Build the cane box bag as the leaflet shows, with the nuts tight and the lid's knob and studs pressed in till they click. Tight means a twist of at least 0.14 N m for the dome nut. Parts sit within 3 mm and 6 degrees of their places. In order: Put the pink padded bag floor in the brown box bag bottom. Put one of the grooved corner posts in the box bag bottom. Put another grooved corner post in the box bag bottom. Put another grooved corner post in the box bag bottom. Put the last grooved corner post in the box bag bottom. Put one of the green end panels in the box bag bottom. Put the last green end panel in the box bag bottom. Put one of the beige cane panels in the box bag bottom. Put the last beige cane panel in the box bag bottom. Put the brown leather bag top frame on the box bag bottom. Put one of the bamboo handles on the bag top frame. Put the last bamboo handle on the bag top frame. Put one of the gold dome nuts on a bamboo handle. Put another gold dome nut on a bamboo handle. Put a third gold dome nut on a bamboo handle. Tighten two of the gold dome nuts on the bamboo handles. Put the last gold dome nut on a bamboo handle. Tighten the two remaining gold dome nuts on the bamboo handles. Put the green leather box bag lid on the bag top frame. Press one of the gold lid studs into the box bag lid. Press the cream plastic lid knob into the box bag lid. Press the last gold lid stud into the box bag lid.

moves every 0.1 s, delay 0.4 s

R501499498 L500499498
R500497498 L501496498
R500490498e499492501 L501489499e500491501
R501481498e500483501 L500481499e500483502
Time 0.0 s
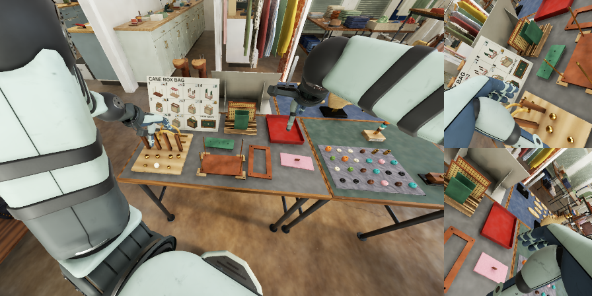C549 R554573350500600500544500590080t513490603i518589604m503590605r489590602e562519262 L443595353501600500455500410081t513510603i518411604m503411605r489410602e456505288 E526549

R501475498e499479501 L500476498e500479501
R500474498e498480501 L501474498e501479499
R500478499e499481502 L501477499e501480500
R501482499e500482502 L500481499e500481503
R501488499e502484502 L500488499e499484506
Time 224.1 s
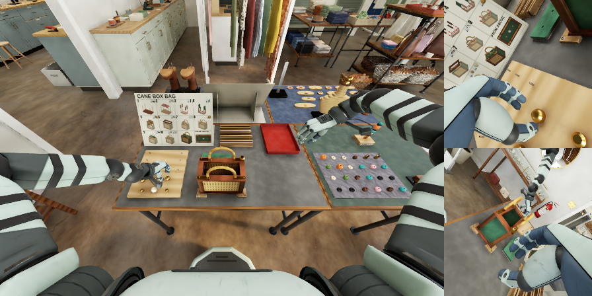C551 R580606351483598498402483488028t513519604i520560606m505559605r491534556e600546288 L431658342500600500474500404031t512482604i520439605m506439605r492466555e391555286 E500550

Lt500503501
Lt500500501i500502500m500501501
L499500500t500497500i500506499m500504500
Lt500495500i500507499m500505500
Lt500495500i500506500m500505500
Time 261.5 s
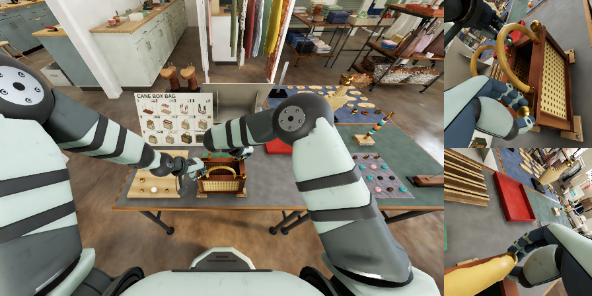C551 R520632350500600500583500556013t512527604i520554605m505552605r492536547e532541302 L476632327500600500428500431014t514473604i519447605m506447605r492465548e436521290 E500550

R501499499500489500500t499500500i499500500m500501500 L500500500499489501500t500501500i499500500m501500500
R501499499500476500500t499500500 L500500499499476501500i499499500m501499500e514496499
R501499499500466501500t500500499i500501500 L500500498500466500500t500501499e516498500
R501499498500463501500t500499500i500501500m500501500 L501499498501463500500t500501500i500499500m500499500e531498499
R501500498500462500500t500498499i501503499m500503500 L501499499501462501500i500499499m500499499e540500500
R501500498500463500500t500498500 L502499499500463500500t500501500e533506504
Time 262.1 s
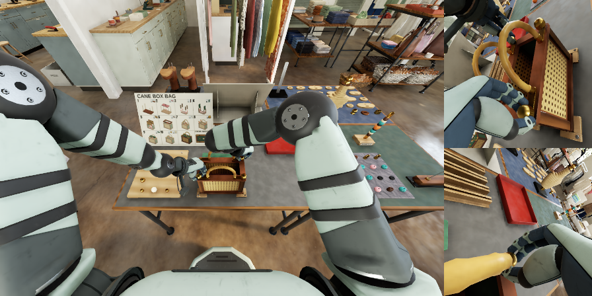C551 R521632350500600500578500562016t512525605i520555606m505553605r492536547e534539302 L476632327500600500434500425016t514475604i520446605m505446606r492465548e438520290 E500550

R500500499499461501500i500502500 L502499499500460500500e529512507
R500500499499455501500r500499501 L500499500500454500500
R501500499499450501500t501502500i499499500m501499500r500498509e558508495 L500499500501450500500t499499501i500499501m499502500r499501508e537515504
R501499498500449501500t501504500i500495500m501496500 L501499499501448501500t499500501i500502501m499504500e525520511
R500500499500453501500i500495500m501501500 L501500499500452501500t499502501
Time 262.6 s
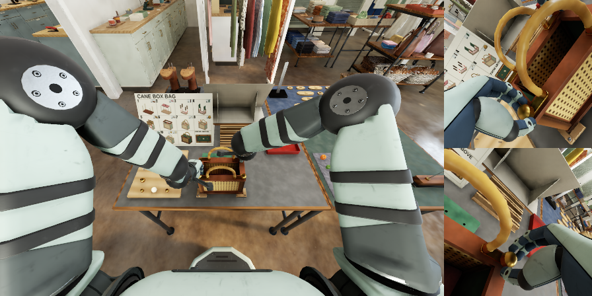C551 R520632350500600500521500598021t512523604i520558605m505556605r492536547e550532300 L475633327500600499495499400020t514476604i520444604m506444605r492465548e452520290 E500550

R499500499500474500500t501500500i500499500m499500500 L499500499500474500500i500504500m500499500r500500502
R499499498500500500500t500504499i499498499m500499499r500500499 L498500498500500500500t500494499i500501500m500502499
R498499497500525500500t501510497i499496498m500495498r500500497 L497500497499526500500t501486496i499504498m500506497r500500498
R498499497500543499500t501513496i499494498m500493498 L498499497500543500500t502479493i499507497m500510496
R498499499500549499500t501509497m500495499 L498499498500549500500t501481493r500500497
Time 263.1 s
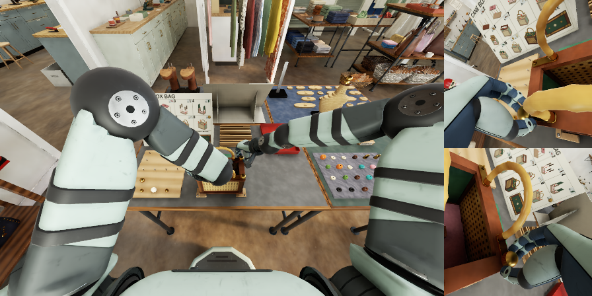C551 R520632350500600500438500578018t513525604i520556606m506556605r492534555e575535298 L475632327500600500576500435019t513477605i520445605m505445606r491466555e467528293 E500550

R498498500501550499500t502511496i499493498m499494498r500500498 L498499499500551500500t500483494i499508498m500510497e455490501
R499498501501548499500t502513495i499493498r500500498 L498499500500548499500r500500498e457488496
R499498501501545499500t503515495i499493498m500494498r500500498 L498499500500543499500r500500498e464488492
R500498500501542499500r500500498 L498500499500541500500t499483494i499507498m499509496r500500498e467493494
R501498500501541499500t503516495i499491498m500493498r500500498 L499500499500541500500t498484494r500500498e470498498
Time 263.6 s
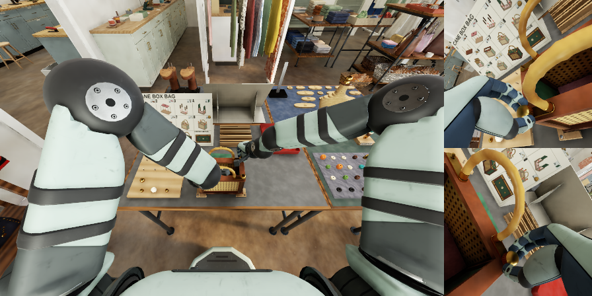C551 R520632350500600499480501598014t512528603i520556605m505554604r492534553e564532299 L475633327499600499536500407014t514473604i520446604m505446605r491466554e460524292 E500550

R500497500501541500500t502517494r500501498 L499500499500541500500t498486495i499506498m499508497r500499498e478503501
R500497500500536500500t501511497i499494499m500496499r500500499 L499499500500536500500t499491497i499504499m500505498r500500499e481506504
R501498499t501503499i500499499m500499499r500500501 L499499500t500498500i500501500m500501500r500500501
R502498499500496500500t501500500i500501500m500501500 L499499500501497499500t501500500i500499500m501500500
R502498499500477500500t501500500i500502500 L500500499501478500500t500501500m500499500e509498499
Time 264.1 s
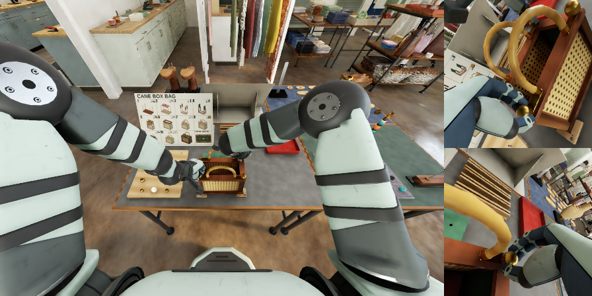C551 R520632350500600499559501581014t513527604i520555605m505553604r492534550e540536302 L476633327500600499456499410014t515473604i520447605m505446605r491466550e442519290 E500550

R502499499500466500500t500500499m500501500 L501500499500467501500i500499500m500499500e514498500
R502500498500462500500t500500499i500501499m500501499 L501499499500463500500t499501500m500499500e530497499
R501500498500463501500 L501499499500462500500t500502500i500499500m500499500e539500499
R501500499500463501500i500501500m500501500 L501499499501463500500e533506503
R501500499500461501500 L501499500501460500500t500501500e529512508
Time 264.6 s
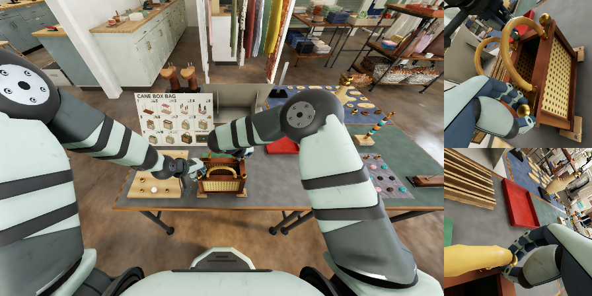C551 R521632350500600499572501570017t513525604i520556605m505554605r492534550e537538302 L476633327500600500442500419017t515474604i520445605m506445605r491466551e440520289 E500550

R500500498499456501500 L501499500500455500500e536512505
R500500499499451500500t500499501m500500501r500500505 L500499500500450500500t498499500i500501500m500503500r500500505e537514504
R500499499500448501500t500501501i500496500m500501500 L501499499500448501500i500502500m500502500e527519509
R500499499500451501500m500501500r500500505 L500499499500451501500t499495499m500503499r500500503
R499499499501472501500i500496500 L499500498500472500500t500487497i499505499m500506498r500500499
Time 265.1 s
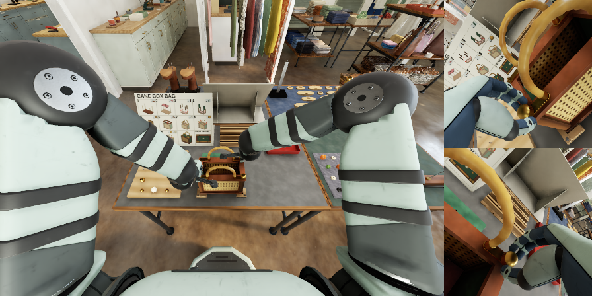C551 R521632350500600500507500600019t513525603i520558605m505556604r492534550e555531300 L475632327500600500509500400020t515476604i520443605m505443605r491466551e455521291 E500550

R499499498500497500500t500501500i499499500m500498500 L498500498500497500500t501481494i499508498m499509496
R498499497499523499500t500507498i499497499m500495499r500500498 L497500498500523500500t501486495i499506498r500500498
R498499497500542499500t501513496i499494498m500493498e472493505 L497499498500542500500t500488496i499506498r500500498
R499499498500550499500t501510496i499495498m500495498 L497499498500550500500t500486495i499507498m500509497r500500498
R499499500500551500500t501511496i499494498m500494497r500500498 L497500499500551500500t499484495i499508498r500500498
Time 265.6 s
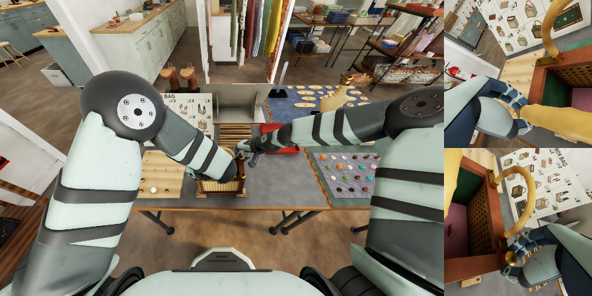C551 R520632350500600500433500574018t513526604i521557605m505557605r492534555e575535297 L475632327500600500579500439016t513473604i520445605m506444605r491466555e467528293 E500550

R498499501501548499500t502512495i499493498m500493497r500500498 L497500499500548500500t499483494m500509497r500500498e457489497
R498498501501544499500t502510497i499494499m500495499r500500498 L497500499500544499500r500500498e465488491
R500498500501541499500t502514495i499494498m500495498r500500498 L498500499500541500500t498485494i499507498m500508497r500499498e467492493
R500498500501540499500t502515495i499493498m500494498r500500498 L498500499500540500500t497487495i499506498m500507497r500499498e470498498
R500498500501541499500t502514495m500495498r500500498 L498500500500541499500t497488496r500499498e477502501
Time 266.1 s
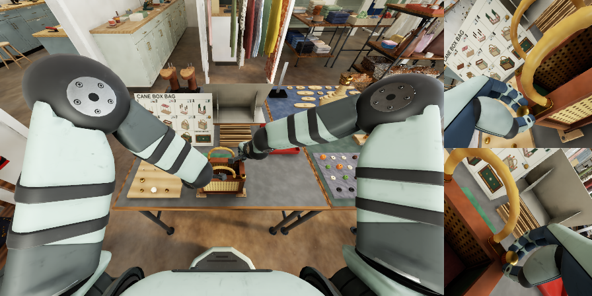C551 R521632350499600498498502600014t513528603i520556605m505555604r492534553e559532300 L475633327500600499520499402013t515472604i519447605m505446605r491466552e455523293 E500550

R500498500500538499500t502516494r500500498 L498500500500538499500t497489496i499505498r500499498e479507504
R500498500500523500500t503516494r500501498 L498500500501523500500t497488496
Rt503518494i498492498m500494498r500501498 L499500500501508500500t498486495i499506498r500499499
Rt504517494m500493498 Lt498485494i499507498m500509497
Lt498484494i499508498
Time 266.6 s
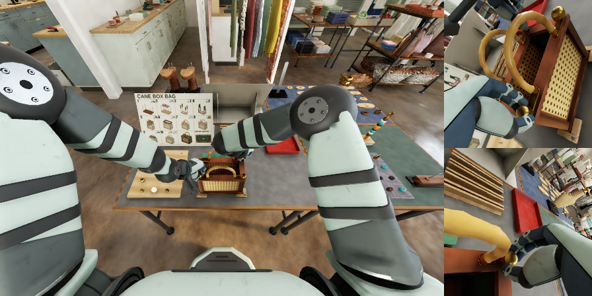C551 R520632350500600500570500571014t512528604i520555605m505553604r492534550e537538303 L476633327500600499444499417013t514472604i520447605m505446605r491465549e441520290 E500550

Rt503512496i499494498m500495498r500501499 Lt498488496i500506499m500507498
R501498500500497500500t500504499i500498499m500499499r500501500 L499500501500497500500t499497499i500501499m500502499
R501498500500491500500t499500500i500501500m500501500r500500501 L499500501500491500500t500501500i500499500m499500500
R501499500500478500500t499500500i500501500m500501500r500499501 L499500500500479501500m500499500e510497499
R501499500500467500500t499500499i500501500m500501500 L500499499500467501500t500501500i499499500m500499500e513497499
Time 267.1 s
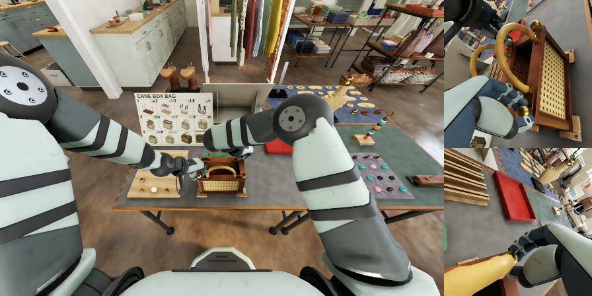C551 R520632350500600500583501556013t512528604i520555605m505553604r492535548e533541303 L476632327500600500428500430013t514472604i519447605m505446605r491464547e437521290 E500550

R502499498500463501500t500500499i500501500m500501500 L501498499501463500500t500501500i499499500m500499500e528497498
R502500498500463501500m500501499 L502499499501463500500m500498500e539500499
R502500498500463501500m500501500 L502499499501463500500t500501500m500499500e535505503
R501500499499461501500m500501500 L501499499500461500500e528511508
R500500499499456500500i500499500 L501499500500455500500e535513506
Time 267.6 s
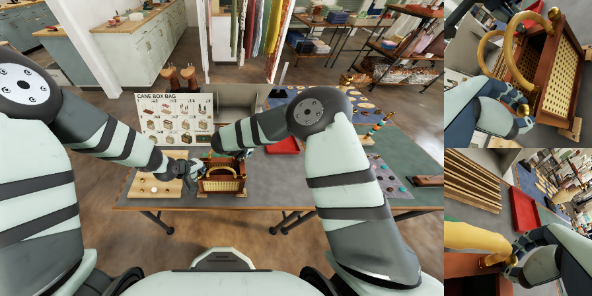C551 R521632350500600500562500578018t512525604i520556605m505555605r492535548e539537302 L475633327500600499453499412017t514474604i520444605m505444605r491464547e441520290 E500550

R500500499500451500500t501499501i500500501m500500501r500499507 L500499500500450501500t498500500i501500500m500502500r500502509
R501500498500449501500t501501501i500496500m500497501 L501499499501448501500t499501500i501504500m500505500e531517506
R501499498500450501500m500501500 L501500498501450500500t499501500e517521512
R499499499500469501500i499498499m500498499 L499501498500469500500i500502500m500501500
R498500499500494501500t501509498i499495499m500496498r500500499 L498500499499495500500t500493498m500503498r500500499
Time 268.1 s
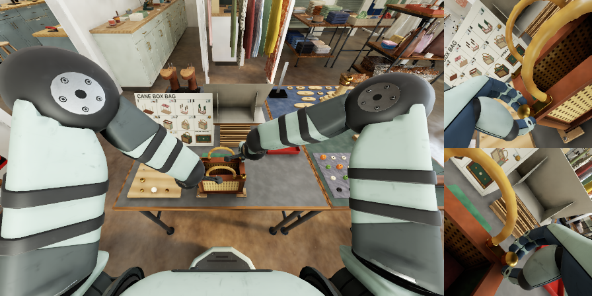C551 R521632350500600499492501600019t512525603i520557605m505556604r492535548e561532300 L476633327501600499525499403020t514476604i519443605m505443605r491464547e459522291 E500550

R498500497499521500500t501515495i499493498m500493498r500500497 L497499498500521500500t501486496i499503499m500507497r500500497
R498499497499541499500m500494498 L498499498500541500500t502481494i499506498m500509496
R498499498500549499500t503516494i499490497m500492497 L498499498500549500500t501484495r500500498
R498499500500551499500t503516494m499491497r500500498 L497500499500550500500t500485495i499506498m500509496r500500498
R498498500501549499500i498489497r500500498 L497500500500548500500t499485495r500500498e457488498
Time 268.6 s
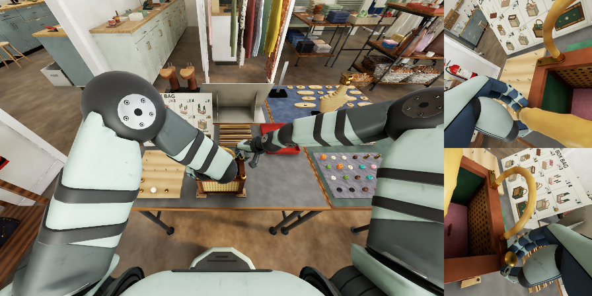C551 R520632350499600500434499575017t513526604i520555605m505555605r492534555e576535297 L475632327500600499578500437018t513476604i520446605m505445606r491466556e467528293 E500550

R498498500501545499500i498490497r500500498 L498500499500544500500i499506498r500500498e464487492
R499498500501542499500t504515495i498491498m500494498r500500498 L498499499500541500500t498485494m500508497r500500498e467491493
R499498500501541499500t504514495i498492498m500495498r500500498 L498500499500540500500e469497496
R499498500501542499500t504512496i498493498m501496498r500501498 L498500500500541499500t497485495r500499498e477502500
R499498500500539500500t502509497i499495498m500499499 L498499500500539499500t498489496i499505498m500506497e480506504
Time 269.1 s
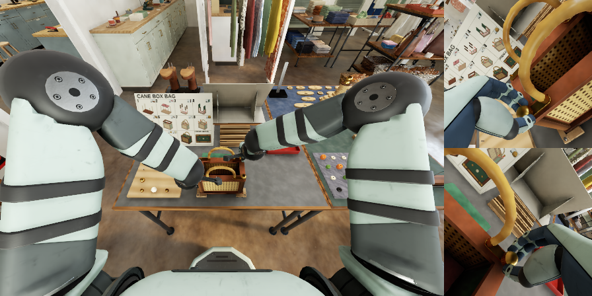C551 R521632350500600499513501599012t511528604i521554605m505552604r492534551e554532300 L476633327500600499504499400013t515473604i519447605m505447604r491466552e452522292 E500550

R500498500500522500500t501503500i500498500m500499500r500500501 L499499500500522500500t499496499i500502499m500502499r501500500
R500498500500502500500t499500500i501500500m499500500 L499500500500501500500t501500500i500499500m499500500r500501501
R501498499500482500500i500501500 L500500500500482500500t500501500m500499500e506499499
R501499499501468500500t501500500m500501500 L500500499500468500500t500501500i500499500e510499499
R501499499500463500500t501500500i500501500 L501499499500462500500t499501500m500499500e526497499
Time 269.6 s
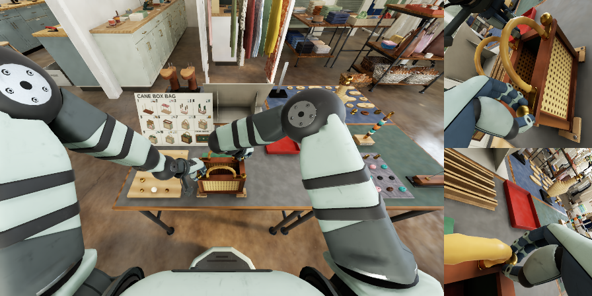C551 R521632350500600499578501563013t512527604i520554605m505551604r492535548e535540303 L476632327500600500434500425013t515472604i519446605m505446605r491465549e439520290 E500550

R501499499500463501500t501498500i500503500m501503500 L501498499500462500500i500499500e538498499
R501500498500463501500t500497499i500503500 L501499500500463500500e536504503
R501500498500461501500i500502500m500502499e544496498 L501499500501461501500e529511508
R500500499499457501500t500499499i500499500 L501499500500456501500i500501500e535513506
R501500499499452500500t501501501i499498500m501502501r500500506 L501499500500451500500t498502500i500500501m500501500r500500506
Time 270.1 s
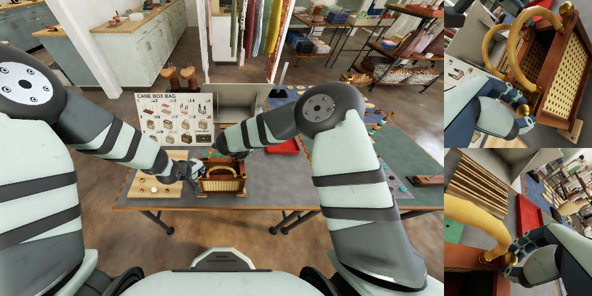C551 R521632350501600500551500586017t512525605i521556605m504553605r492534550e542535301 L476633327500600499464499407018t516474604i520444605m505444605r491466550e444519289 E500550

R501499499500449500500t501503501i499495500m501502501 L501500499501448500500i500503500m500504500e532517505
R501499499500449501500t501501501i499497500m501502501r500500505 L500500499501449501500i500504500e518522512
R500499499500467501500t501503499i499497499m500498499r500500501 L498500498500467500500t499496499i500501499m500501499r500500501
R499500499500492500500t501509497i499494498m500495498r500500498 L498500498500492500500t500489498i499503499m500504498r500500498
R498500497499518499500t501515494i499491497m500492497 L498500498500519500500t501482495i499505498m500507497
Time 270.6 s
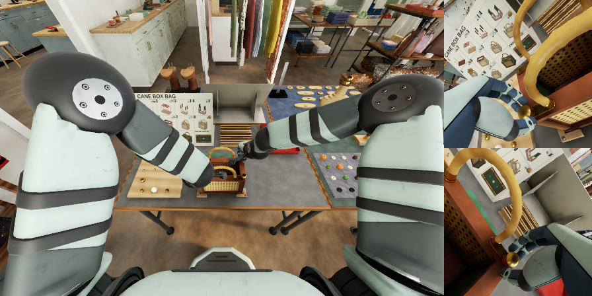C551 R521632350500600499475501597021t512523604i521558605m504556604r492534551e566532299 L476633327500600499542499409020t515476604i520444605m505444605r491466551e464523290 E500550

R498499497500539500500t501511496i499493498m500495498r500500497 L498499498500540500500t501485496r500500497
R498499498500549500500t502509497m500496499 L497499498500548500500t501486495i499505498m500507497
R498498500500551499500t503510497i499492498m500495499r500500498 L497499499500551500500t500485494i499507498m500508496r500500498
R499498500501549499500t503513495i499491497m500494498r500500498e446501508 L497500499500549500500r500500498e456488498
R499498500501545499500r500500498 L497500500500544500500t499484495i499508498m500509497r500500498e465487492
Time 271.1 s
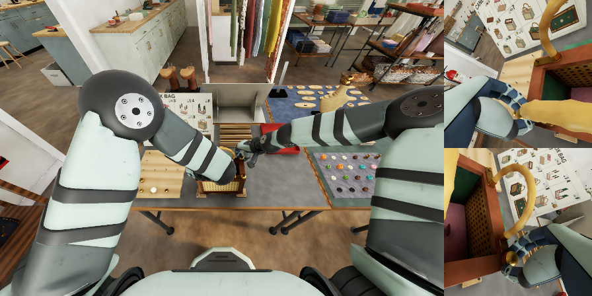C551 R520632350500600499442501582015t512528603i520556605m505555604r492534554e574534297 L475633327500600500571500429015t514473604i519447604m505446605r491466554e466527292 E500550

R499498500501542499500t503516494i498490497m499493498r500500498 L498499499500541500500r500500498e467491493
R500498500500542499500m499494498r500500498 L499500500500541500500e468497497
R500498500500541499500t503515496i499491498m499495499r500500498 L498500500500541500500t498485495r500499498e477501500
R500498500501539499500t503517494m500495498r500501498 L498499500500540499500e479506503
R500498500501526500500 L499500500500526499500
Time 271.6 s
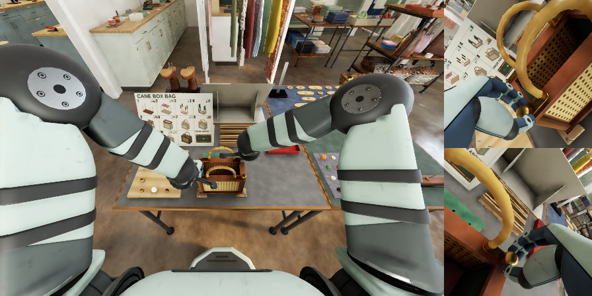C551 R521632350499600499527501596014t512527603i520554605m506553604r492534551e550533301 L476633327500600499490499401013t515472603i519447604m505446604r491466551e449521291 E500550

R500498499i498491497 L499500500501510500500t497487495i499507498m500508497r500499498
R501498499500501500500t504515495m500496498r500501499
Rt504512496i498493498m500497499 Lt497488495i500506498r500499499
Rt502507498i499495499m500499500 Lt498490497i500505499m499506498
R501498500500497500500t500503499i500498499 L499500500500497500500t500496499i500502500m500502499
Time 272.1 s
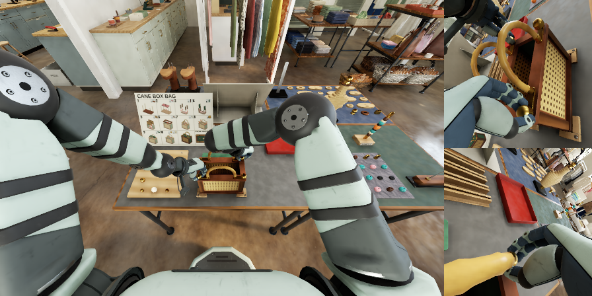C551 R521632350500600500582500557013t512527604i521554605m505552604r492535548e534541303 L476632327500600499430500429013t515472604i519447605m505446605r491465548e438521290 E500550

R501498499500493500500t499500500i501500500m500500499r500499501 L499500500500493500500t501500500i499499500m500499500
R501499499500481500500i500501500m500501500 L499500500500481500500t501500500i499499500r500501500e508498499
R501499499500469500500t499500500 L500500500500469500500t500501500i499499500e511498499
R501499498500463500500i500501500m500501500 L501499499500463500500i500499500m500499500e524497499
R501499498500462501500t500499500i500502500m500502500 L501498499500462501500t500502500i500499500m500498500e538498499
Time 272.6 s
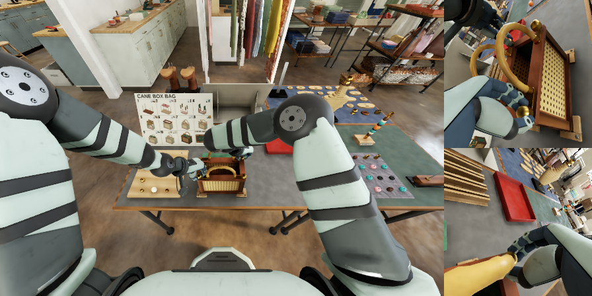C551 R521632350500600500582500557015t513526604i520554605m505553604r492536547e534541303 L476632327500600500429500429014t514473604i520447605m505446605r491464547e437521290 E500550

R501500499499463501500t500499499 L502499499500462501500i500499499e537503502
R501500499499462501500m500502500 L502499499501462500500m500499500e529511507
R500500499500457501500m500501500 L500499500501457500500i499500500e534513506
R500500498500453500500t501499501i499498500m501501501r500499508 L500499500500452500500t498500500i500498501m500501500r500501508
R501500499500450500500t501502501i499495500m501497501 L501499499500448500500i501502501m500505500e534516504
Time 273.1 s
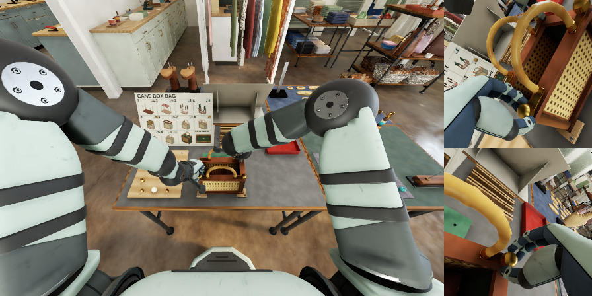C551 R521632350500600500540500592018t512525604i521557606m505555604r492535548e546534301 L475633327500600499477499403019t514475604i520443605m506444605r491465547e448519289 E500550

R501500499499448501500m500501501 L500500498500447501500t498501500i501503500e520522512
R500499499500464501500i500498499m500499499r500500502 L499500498500465501500i500505500r500500503
R499499499500488501500t501507498i499495498m500497498r500500498 L499500499500490500500t500497500i500501500m500501499r500500501
R498500497499516500500t501514495i499492497m500493497 L498500498500516500500t501490498i499503499m499504498r500500499
R498499497499538499500t501510496i499494498m500495498 L498500497500537500500t502483495i499505498m499507497r500500497
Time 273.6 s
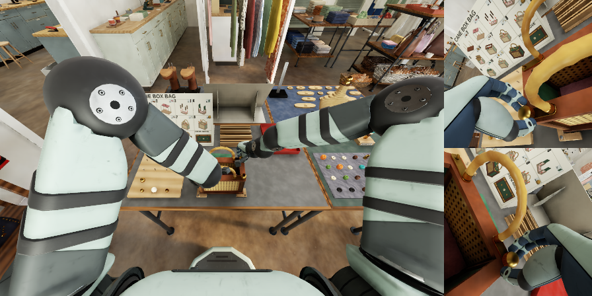C551 R520632350500600500459500591020t513524604i520556606m505557605r492533553e570533298 L475632327501600499557499418021t513477604i520442605m506444605r491466553e465525291 E500550

R499499498500548499500t502512496i499492498m500494498r500500498 L498499498500548499500t501485495m499507497
R498499499501550499500t503513496i498490498m499493498r500500498 L498499499500551499500t500485495i499507498m500508497
R498498500501549499500t503516495i498489497m499492498r500500498e446501508 L497499499500549500500m500509496r500500498e457489499
R499498500501545499500m499493498r500500498 L498500499500544500500t499484494i499509497m500510496r500500498e464488493
R500498500501543499500t504518494r500500498 L499500499500541500500r500500498e467491493
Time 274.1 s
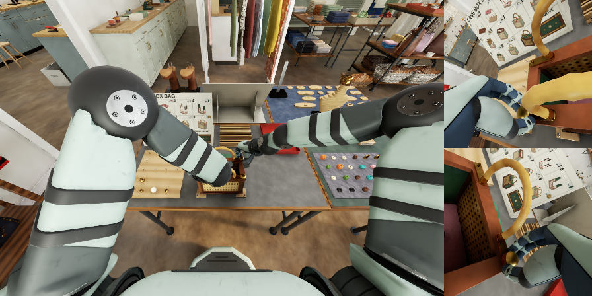C551 R520632350500600499456501590014t512528603i520555605m505554604r492534553e571533298 L475633327500600499559500419015t514473604i520446605m505446605r491466554e464526292 E500550

R500498500500542499500t504516494r500500498 L498499499500541500500m500509497r500500498e468496496
R499498500500541499500t503514496i499492498m500496499r500500498 L498500500500542499500e476500500
R500498500501540499500t503512496i499493498m500497499 L499499500500541499500t498486495i499507498m500508497r500500498e478506503
R500498499501525500500t501505498i500497499m500499499 L499499500501525499500t499494498i500503499m500503499r500499500
R500498499500505500500t500500499i499500500m500500499r500500501 L499499500501505500500t501500500i500499500m499500500r500500501
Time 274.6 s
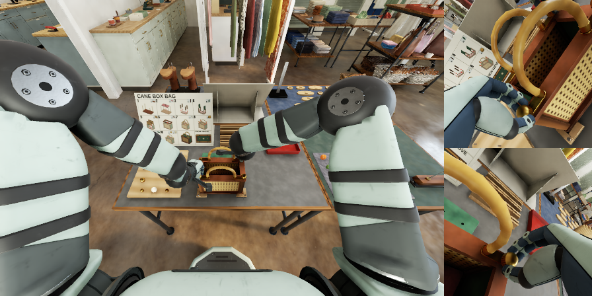C551 R521632350499600499541501591013t512527604i520553605m505552604r492534551e546534301 L476633327499600499477499403013t514472604i520447605m505446605r491466551e446520290 E500550

R501498498500485500500t500499500i500501500 L500499499500485501500t500501500m500499500e509498499
R502499498500469500500m500501500 L501500499500470500500i499499500e512498499
R502499498500463501500t500499500i500500499 L501499499500463500500t499501500m500499500e523498500
R501499498500462501500t500498500i500502499m500502500 L501499499501463500500t500501500i500499500e537498499
R501500499500462500500m500502500 L501499500501463500500e543501499
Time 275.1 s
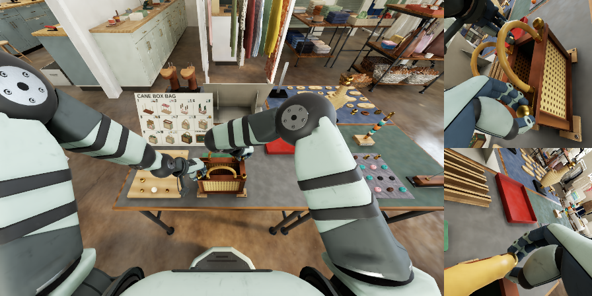C551 R521632350500600500581500559015t512526604i520554605m504553604r492534549e535541303 L476633327500600500432500427015t515473604i520446605m505445605r491466549e438520290 E500550

R501500499499463500500 L501499500500462500500e534508504
R500500499499458501500 L500499500500457500500e530513508
R500501498499453501500t501500501i500501501m501502501r500500504 L500499500500452500500t498501500i500499500m501501500r500500504e535514504
R501500499500451501500t501503501i500498501m501500501r500500506 L501499500501449501500t498498500i500503500m501504500r500500505e532516505
R501499499500449501500t501503500i500499500m501500500r500500505 L500499499501448501500t499498500i499500500m500501500e520521511
